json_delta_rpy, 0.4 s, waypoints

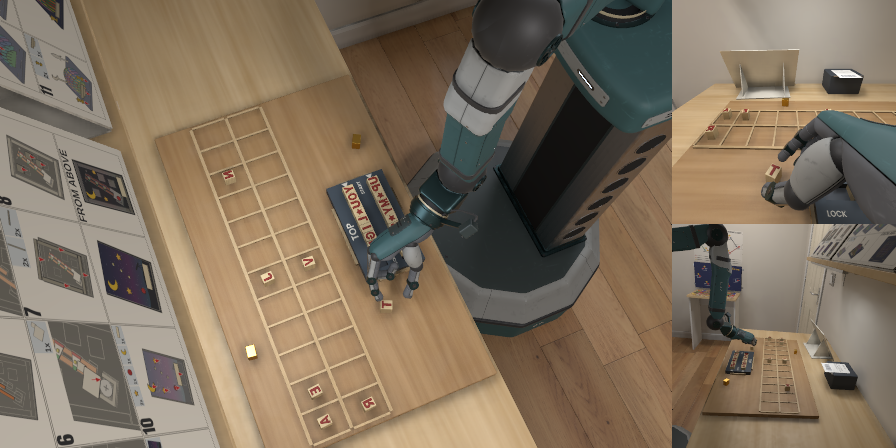R 503 236 62, 20 63 -75, 96 -30 0, 20, tips 15 22 124, 15 70 126, 7 44 74. Base. Camera 753 526 1206, -17 -35 -92, -92 38 2

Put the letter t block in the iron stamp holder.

{"arm": {"position": {"x": 12.3, "y": 6.6, "z": -14.7}, "rotation": {"roll": 1.7, "pitch": -0.1, "yaw": -1.2}, "thumb": {"thumb_x": 0.1, "thumb_y": -0.2, "thumb_z": 0.0}, "index": {"index_x": -0.8, "index_y": -0.2, "index_z": -0.1}, "middle": {"middle_x": 0.0, "middle_y": 0.0, "middle_z": 0.1}}, "base": {"forward": 0.1, "left": 0.0, "turn_left": 0.0}}
